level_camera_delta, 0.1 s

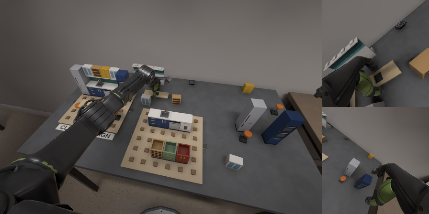R 470 280 267, -1 100 1, 21 -1 98, 74, tips 15 2 124, 24 91 126, 7 91 125, -10 40 66, -21 39 59. L -30 553 632, -1 100 0, -21 0 -98, 58, tips 15 -13 124, 24 -86 126, 6 -85 125, -10 -40 65, -21 -39 59. Base. Head 12 47. Camera 579, 0 73 68, 100 0 0

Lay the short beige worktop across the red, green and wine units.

R500500500500500500501t500500500i500500500m500500500r500500500l500500500 L500506500500500500506t500505500i500499500m500499500r500500500l500500500 B500500500
